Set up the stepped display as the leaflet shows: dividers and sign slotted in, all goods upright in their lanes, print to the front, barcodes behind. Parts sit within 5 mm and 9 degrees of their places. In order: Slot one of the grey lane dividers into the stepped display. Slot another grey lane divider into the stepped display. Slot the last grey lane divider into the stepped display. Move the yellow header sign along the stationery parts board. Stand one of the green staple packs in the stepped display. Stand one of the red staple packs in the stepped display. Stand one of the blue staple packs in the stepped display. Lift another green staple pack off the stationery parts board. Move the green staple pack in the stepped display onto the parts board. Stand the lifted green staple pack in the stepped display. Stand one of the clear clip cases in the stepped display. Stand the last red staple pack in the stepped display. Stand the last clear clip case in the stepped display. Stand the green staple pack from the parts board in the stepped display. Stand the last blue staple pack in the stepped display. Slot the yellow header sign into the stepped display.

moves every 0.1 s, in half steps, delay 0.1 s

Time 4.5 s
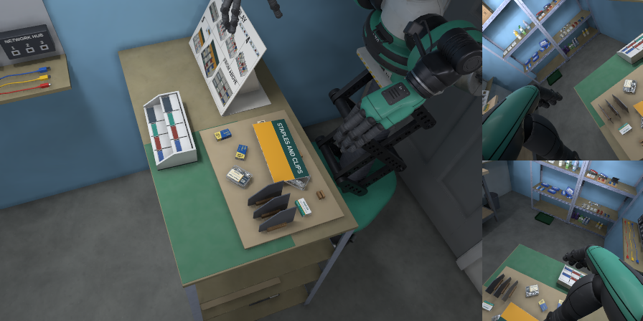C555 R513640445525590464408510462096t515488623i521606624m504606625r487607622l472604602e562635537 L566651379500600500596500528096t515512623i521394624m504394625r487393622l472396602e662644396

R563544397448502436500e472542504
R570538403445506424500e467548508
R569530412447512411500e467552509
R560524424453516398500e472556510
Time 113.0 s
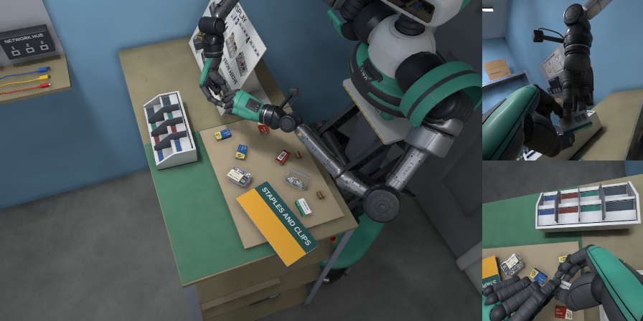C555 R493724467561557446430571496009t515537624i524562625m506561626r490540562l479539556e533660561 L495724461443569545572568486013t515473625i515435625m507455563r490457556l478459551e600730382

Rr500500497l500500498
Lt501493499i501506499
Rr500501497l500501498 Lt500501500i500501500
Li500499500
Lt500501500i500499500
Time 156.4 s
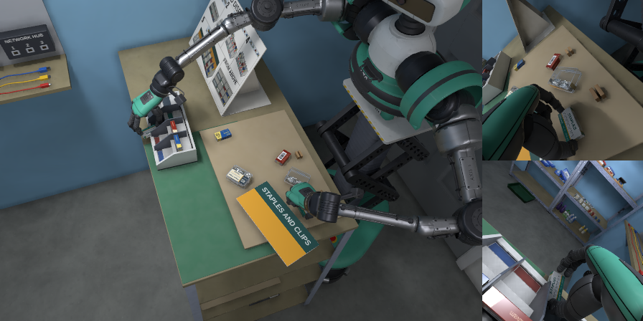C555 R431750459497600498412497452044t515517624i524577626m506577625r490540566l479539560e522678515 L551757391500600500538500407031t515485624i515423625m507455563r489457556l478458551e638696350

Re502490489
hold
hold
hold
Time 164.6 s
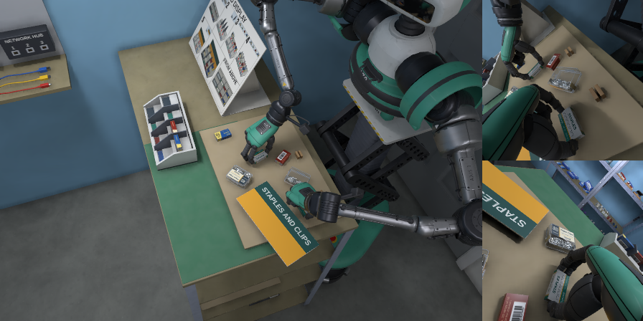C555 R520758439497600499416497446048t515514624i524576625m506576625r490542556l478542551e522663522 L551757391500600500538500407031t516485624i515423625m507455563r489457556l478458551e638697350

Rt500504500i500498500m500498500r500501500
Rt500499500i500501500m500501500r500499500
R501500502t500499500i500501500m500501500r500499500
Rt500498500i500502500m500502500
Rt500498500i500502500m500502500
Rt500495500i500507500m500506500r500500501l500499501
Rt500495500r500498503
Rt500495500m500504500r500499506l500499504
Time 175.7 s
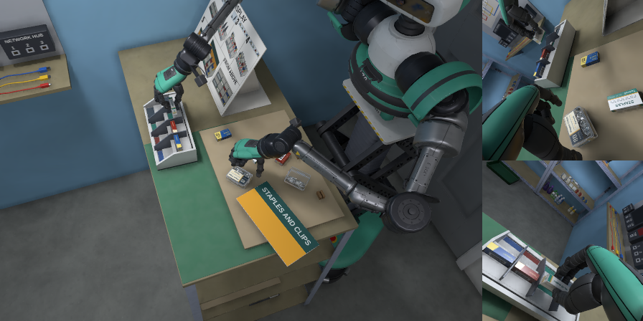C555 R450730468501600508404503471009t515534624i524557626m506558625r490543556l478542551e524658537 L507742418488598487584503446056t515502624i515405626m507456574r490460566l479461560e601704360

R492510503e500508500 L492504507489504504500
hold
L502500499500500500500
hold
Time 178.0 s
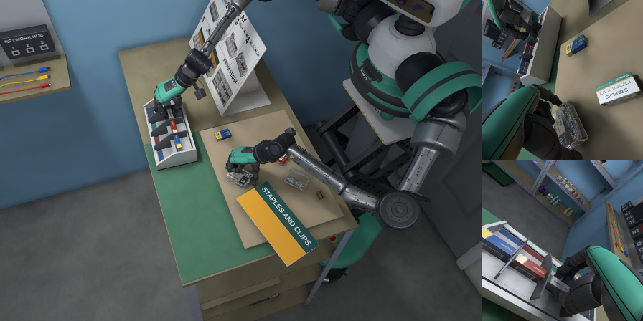C555 R448743468496600505404498472009t515533624i524557626m506558625r490543556l478542551e523666537 L505755418486597479583500444054t515501624i515406626m507456574r490460566l479461560e599708363

Rt500499500i500502500m500502500 Lt500495500i500504500
Rt500499500i500503500m500503500 Lt500495500i500504500
Rt500498500i500503500m500503500 Lt500496500i500504500
Rt500496500i500506500m500505500r500498503l500499503 Lt500496500i500504500
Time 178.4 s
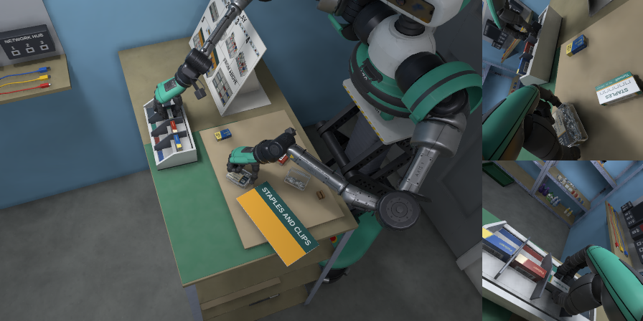C555 R448743468496600505404498472013t515531624i524560626m506560626r490543556l478542551e523666537 L505755418486597479583500444045t515494624i515412626m507456574r490460566l479461560e599708363

Rt500498500i500505499r500499503 Lt500499500i500501500
Ri500503499r500498506l501498506 Lt500494500i500506500m500500499r500500499l500500499
Rr500500504l500499504 Lt500489500i500511500m500500497r500500497l500500497
Rr500500502l500500503 Lt501487500i501513500l501500497
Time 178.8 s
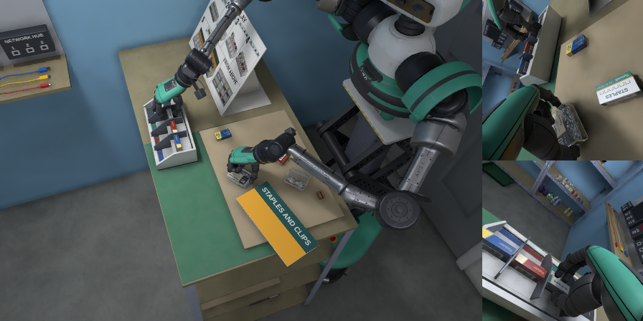C555 R448743468496600505404498472021t515529624i524565625m506565626r490542560l478540554e523666537 L505755418486597479583500444043t515493624i515413626m507456574r490460565l479461559e599708363

Rr500500502l500500502 Lt501486499i501513499m500500497r500500497
Rr500500502 Lm500500497r500500497l501499498
Rr500500502 Lm500500497l500500498
Rr500500502l501500501 Lm500500497r500500497l500500498
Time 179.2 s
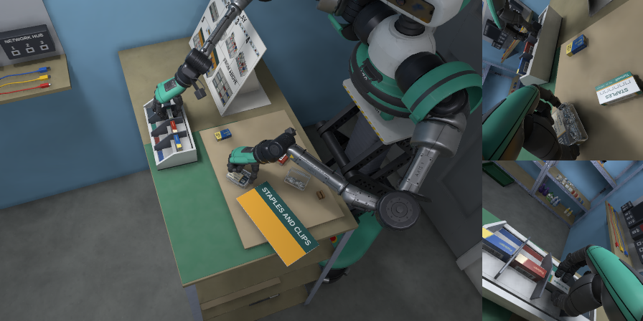C555 R448743468496600505404498472021t515529624i524565625m506565626r490541564l478540558e523666537 L505755418486597479583500444041t515492624i515414625m507456569r490460561l479460555e599708363

R502488499t500494500i500505500m500506499 L500490500m500500497r500499497l500500498
R502470499t500493500i500507500m500507499r500499501e502480499 L500472500
R502450499497504497500r500499501l500500501 L501452502497502503500m500500497r500499498l500499498
R504438499493508492500 L499438504493504509500
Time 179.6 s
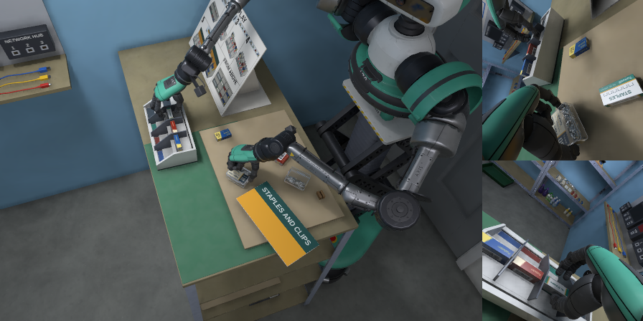C555 R448739468496600505404498472032t515523624i524570625m506571625r490541566l479540559e523664537 L505751418486597479583500444041t515492624i515414625m507456566r490459558l479460553e598708363

R509438497486516486500 L494438508486510515500
R515450495480524479500 L492454513478518523500m500499498r500499499l500499499
R516464492476532474500 L491468518472522529500
R518472490475536471500 L491474518467522533500
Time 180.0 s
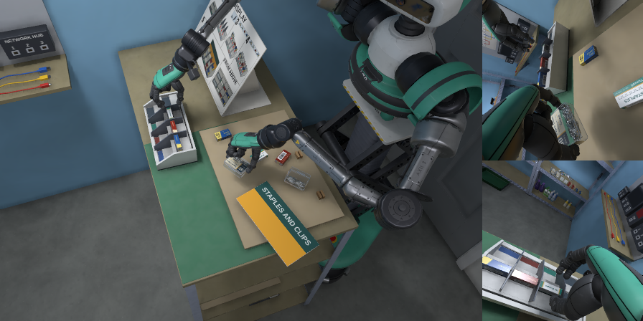C555 R451727467508599493401507486035t515522624i524572625m506572625r490540566l478539560e524660539 L503740420471590469577503436042t515492624i515414625m507456563r490459557l478459552e597705362

R519476489476536468500 L490476519465522534500r500499499e496494501
R520476491476536468500 L490478519465520532500
R520474491479538469500 L488478519463518532500
R520476491480540469500 L488480519460516531500
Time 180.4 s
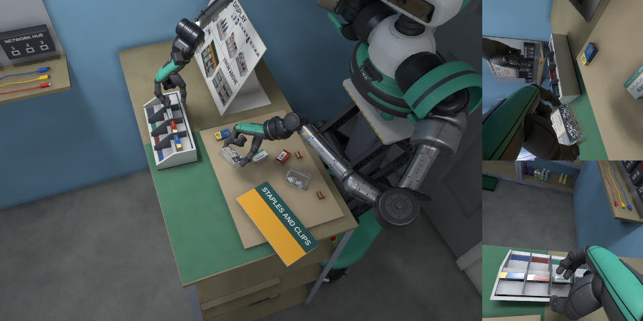C555 R455722464525592471405528510035t515522624i524572625m506572625r490540566l478539560e524660539 L500734423446570454566502425042t515492624i515414625m507455563r490458556l478459551e596704362

R522476490482540468500e499492492 L486480515458514532500
R522476490486538467500e502492493 L486480515458512532500
R522476490489540468500e498494488 L486482515458510530500
R523474488489540468500e499494490 L486480515457508528500
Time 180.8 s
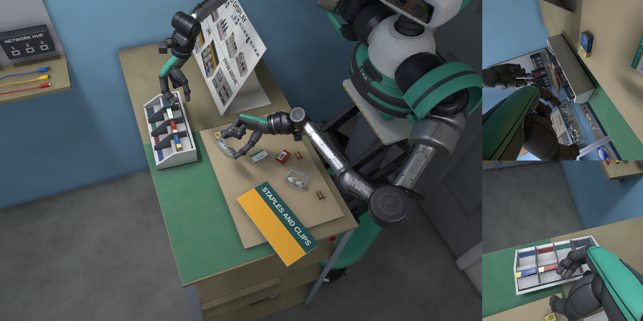C555 R460716461533581452420552531035t515522624i524572625m506572625r490540566l478539560e524659539 L496729426428540443559492420042t515492624i515414625m507455563r490458556l478459551e594706365

R524478489491540467500e499498492 L487484517457506528500
R524474489492540467500e500492489 L484480516455504529500
R524480489496542465500 L484484514454502527500
R523476488497542467500 L482480515454500527500
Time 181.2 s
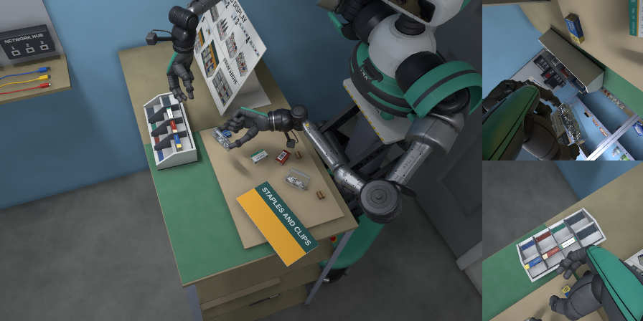C555 R465711458534569436447570548035t515522624i524572625m506572625r490540566l478539560e524658537 L493723429421505438559478423042t515492624i515414625m507455563r490458556l478459551e589707369

R523474488499540466500 L481480513454498527500
R525474487501540466500 L481480513454494527500e468498528
R527474486503540465500 L481480513454492525500e466494529
R525476487504540464500 L481482513453490523500
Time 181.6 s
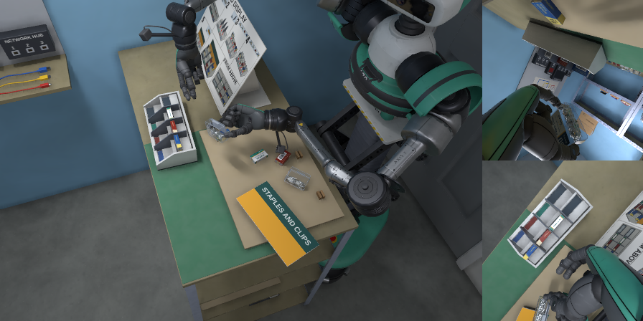C555 R470706455528562427483579559035t515522624i524572625m506572625r490540566l478539560e524657534 L489718432426469440567465435042t515492624i515414625m507455563r490458556l478459551e584707375

R524474485507540466500 L479480512453488523500
R524474485509540465500 L479480512456486524500
R525474487511538466500e503488473 L481478511457484524500
R525476487512536468500 L481480511459484521500
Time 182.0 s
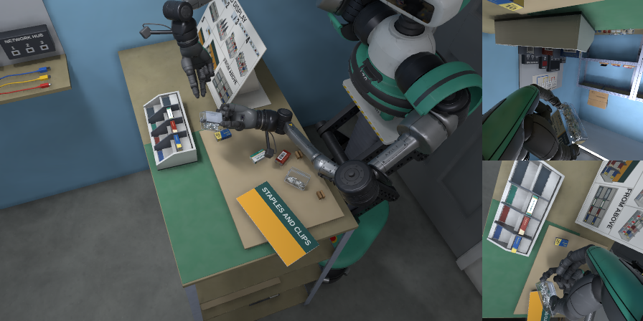C555 R475700451521560422521575563035t515522624i524572625m506572625r490540566l478539560e524656529 L485713435439439449579459455042t515491624i515414625m507455563r490458556l478459551e577707382

R521478488512530473500 L484482508466484516500
R514484491508520480500 L489488506476488511500
R509492495504510488500 L495492504487494507500
R504496499502504495500 L498496501494498502500
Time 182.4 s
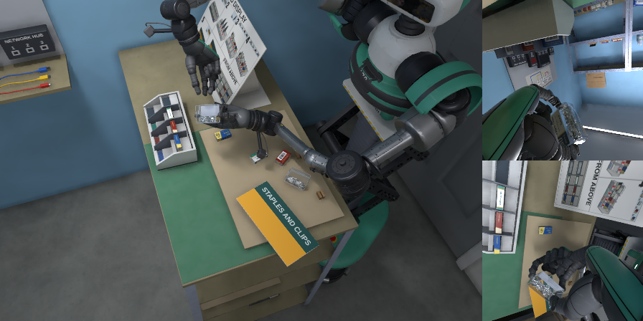C555 R479696449516562423546564562035t515522624i524572625m506572625r490540566l478539560e524654524 L483709437452423459587459473042t515491624i515414625m507455563r490458556l478459551e573706389

R502498499
L500498500
hold
R503506497497502499500
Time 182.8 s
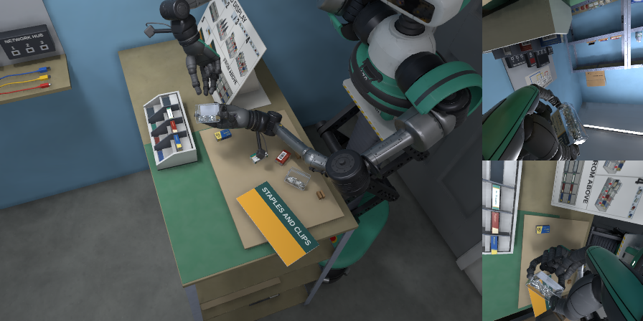C555 R479696449516563424547563562035t515522624i524572625m506572625r490540566l478539560e524654523 L482708437452422460588459474042t515491624i515414625m507455563r490458556l478459551e572706389

R509518488497506499500
R510524481497508499500
R508526476
R507522476
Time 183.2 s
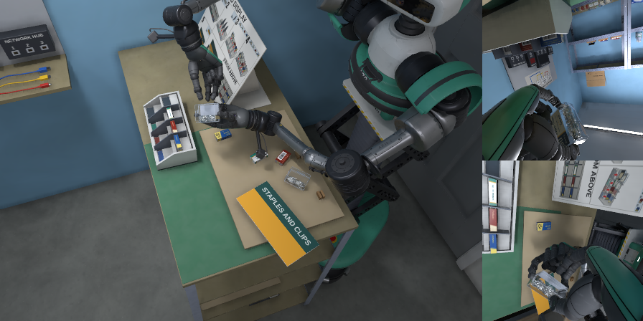C555 R480700446514561422550564559035t515522624i524572625m506572625r490540566l478539560e524656525 L482708437452422460588459474042t515491624i515414625m507455563r490458556l478459551e572706389

R505516479500502500500
R504510486
hold
hold
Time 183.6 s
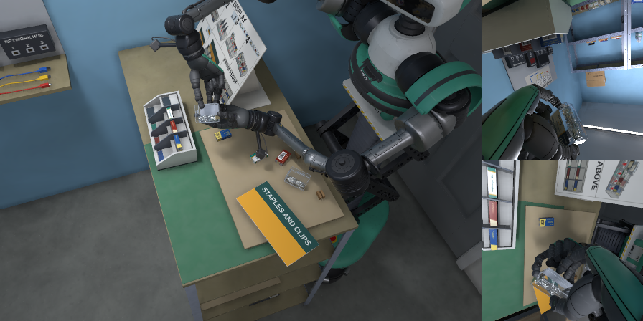C555 R481703442513561422551564558035t515522624i524572625m506572625r490540566l478539560e524657523 L482708437452422460588459474042t515491624i515414625m507455563r490458556l478459551e572706389

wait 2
Rt500503500i500498500m500498500
Rt500505500i500495500m500496500
Rt500505500
Rt500504500i500495500m500496500
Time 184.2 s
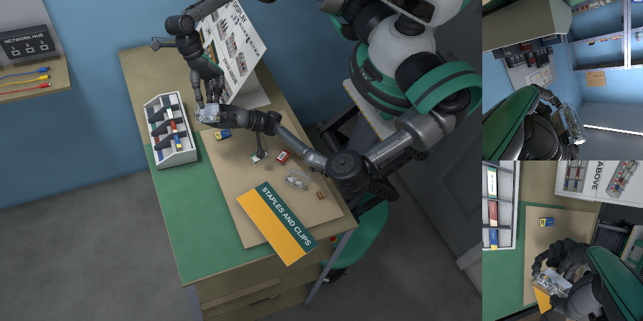C555 R481703443513561422550564558031t515524624i524570625m506570625r490540566l478539560e524657523 L482708437452422460588459474042t515491624i515414625m507455563r490458556l478459551e572706389

Rt500504500i500495500m500496500
Rt500504500i500495500m500496500
Rt500504500i499500500m500496500
Rt500499500m500496501
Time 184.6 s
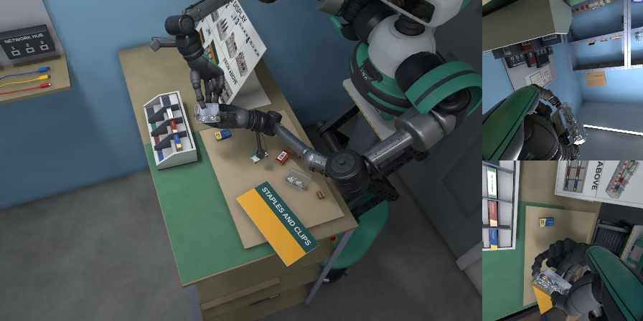C555 R481703443513561422550564558021t515529625i524565626m506565625r490540566l478539560e524657523 L482708437452422460588459474042t515491624i515414625m507455563r490458556l478459551e572706389

Rt500504499i499496499m500499500
Rt501509497i499493498m500497498r500500497l501500498
Rt501514496i499492498m500496497
Rm500495497r500500497l501500497
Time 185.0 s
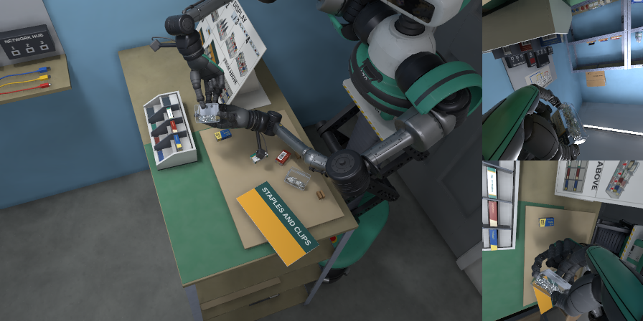C555 R481703443513561422550564558019t515530624i523564625m506564625r490540565l479540559e524657523 L482708437452422460588459474042t515492624i515414625m507455563r490458556l478459551e572706389

Rr500500497
Rr500500497l500500498
Rr500500497l500500498
Lt499490500i500510500
Rr500501497l500501498 Lt500497500i500503500
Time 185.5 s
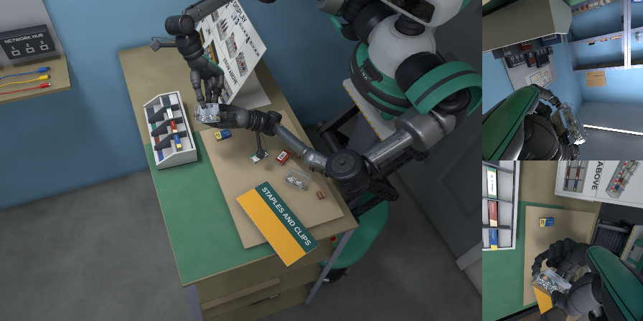C555 R481703443513561422551564558019t515530624i523564625m507564624r490540560l479540555e524657523 L482708437452422460588459474042t515492624i515414625m507455563r490458556l478459551e572706389

Lt500501500i500499500
Rr500501498l500501498 Li500499500
Lt500502500i500498500
Rr500501498l500501498 Lt500502500i500498500
Lt500506500i500495500m500500502r500501501l500501501
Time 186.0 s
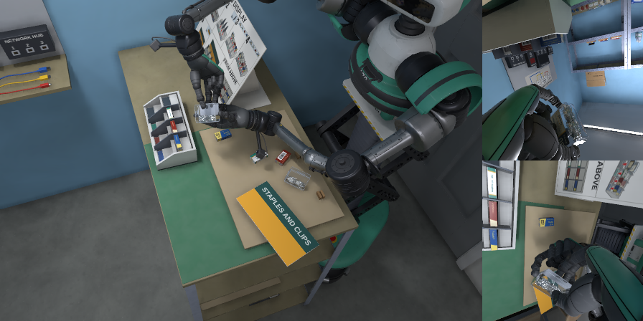C555 R481703443513561422550564558019t515530624i523564625m507564624r490541557l478541552e524657523 L482708437452422460588459474045t515494624i515411625m507455563r490458556l478459551e572706389

Li500496500m500501506r500503503l500501504
Rr499502499 Lr500501506l500501503
Lt500501500m500500506r500501505l501501505
R501498502 L503502501m500500506l501501504
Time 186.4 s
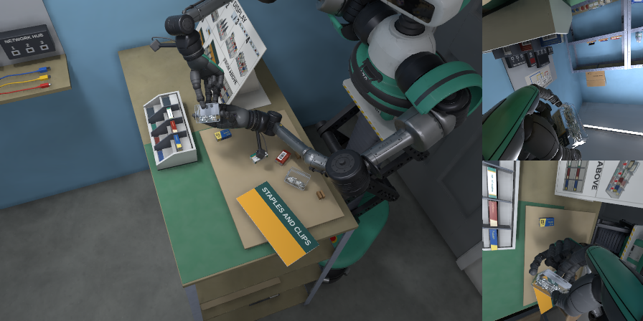C555 R481703443513561422550564558019t515530624i523564625m507564624r490543556l478542551e524657523 L482708437452422460588459474052t515499624i515407625m507456568r490460560l478460555e572706389

R498492511499498503500 L512518509r500500502l501501504
R495486521497496503500 L523534517503502497500r500500502
R488488527495490510500 L534538518505506485500r500500502e509510490
R485496529493482517500e504490524 L541532513510510473500r500500502e515500471
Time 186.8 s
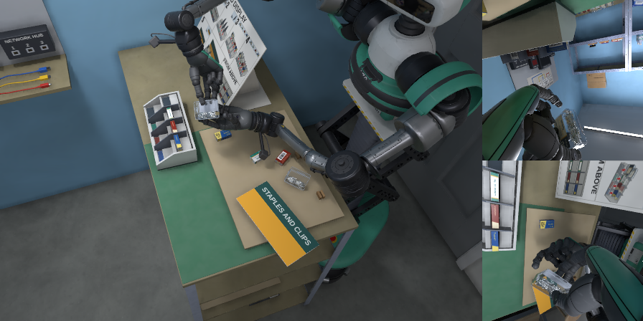C555 R480701445514560421548565559019t515530624i523564625m507564624r490543556l478542551e524657525 L485713440450424459586458472052t515499624i515407625m507456573r490460564l479461559e573708390

R480504528492472526500 L542524504516514462500m500500501r500500502e524492453
R475510526490466531500 L542516498520516455500
R473516526490462533500 L544512497521514452500
R473516526490462533500 L542510498521514450500
